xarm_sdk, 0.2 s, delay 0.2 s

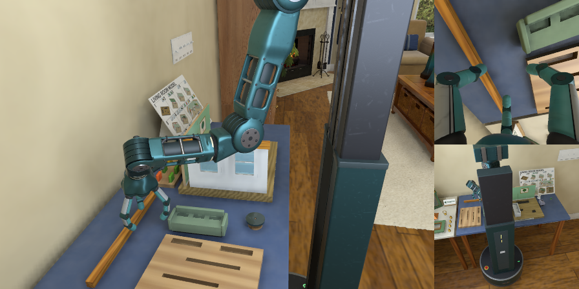R 431 139 84, 1 -1 -100, -61 79 -2, 80, tips 0 -49 152, 42 24 152, -42 24 152. Base. Camera 87 760 631, 18 -88 -44, -98 -18 -5
arm.set_servo_cartesian([430.8, 138.9, 84.1, -179.1, 0.0, -142.4])
arm.set_gripper_position(462)
arm.move_thumb(0.0, -48.9, 152.2)
arm.move_index(42.1, 24.3, 152.2)
arm.move_middle(-41.6, 24.0, 152.3)
base.move(0.0, 0.0, 0.0)

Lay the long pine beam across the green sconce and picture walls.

arm.set_servo_cartesian([497.9, 123.4, 64.5, -179.6, 0.0, -152.7])
arm.set_gripper_position(469)
arm.move_thumb(0.0, -49.3, 152.2)
arm.move_index(42.7, 24.5, 152.2)
arm.move_middle(-41.3, 24.0, 152.5)
